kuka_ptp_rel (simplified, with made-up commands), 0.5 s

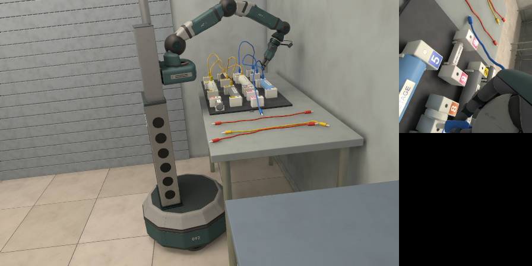R joints -1 56 64 97 120, 573 32 974, -25 52 -82, -67 -71 -24, 2, tips 15 34 124, 17 58 126, 7 45 63. Torso joints 685. Base. Camera -179 -1699 1371, 17 91 -39, 97 -22 -10

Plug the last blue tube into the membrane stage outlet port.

PTP_REL {A1 -4.61, A2 3.45, A3 6.44, A4 -0.08, A5 5.36}
GRIP(0.0)
SET_thumb({thumb_x 0.7, thumb_y -2.3, thumb_z 0.4})
SET_index({index_x -0.2, index_y 1.5, index_z 0.2})
